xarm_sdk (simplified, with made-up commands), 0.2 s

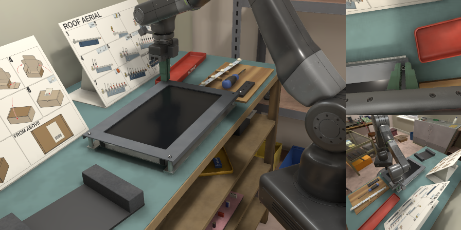R 634 205 60, 0 0 -100, 60 -80 0, 7. Base. Camera -507 599 549, 83 -30 -47, -36 -93 -4
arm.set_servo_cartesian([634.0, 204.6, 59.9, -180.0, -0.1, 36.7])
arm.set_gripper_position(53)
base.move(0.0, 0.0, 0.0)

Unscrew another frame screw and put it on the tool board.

arm.set_servo_cartesian([633.9, 204.7, 59.8, -179.9, -0.1, 36.9])
arm.set_gripper_position(0)
base.move(-0.1, 0.0, 0.0)
